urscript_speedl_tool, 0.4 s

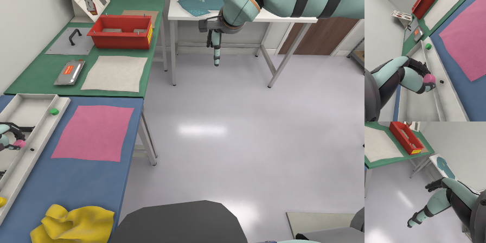R 98 283 455, 0 100 0, -10 0 99, 81, tips 13 -10 103, 18 89 104, 3 89 105. L -556 497 252, -5 100 -2, 24 0 -97, 20, tips 13 -23 104, 20 -55 105, 6 -56 105. Base. Camera 576, 1 82 57, 100 -1 0

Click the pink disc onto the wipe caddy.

speedl(in_tool([0.000, 0.000, -0.001, 0.00, 0.00, 0.00]), a=5) # right
rq_move(0) # right
set_thumb([0.000, 0.000, 0.000]) # right
set_index([0.000, 0.000, 0.000]) # right
set_middle([0.000, 0.000, 0.000]) # right
speedl(in_tool([0.007, -0.007, 0.010, 0.00, 0.00, 0.00]), a=5) # left
rq_move(239) # left
set_thumb([0.000, 0.000, 0.000]) # left
set_index([0.000, 0.000, 0.000]) # left
set_middle([0.000, 0.000, 0.000]) # left
set_base([0.000, 0.000, 0.000])
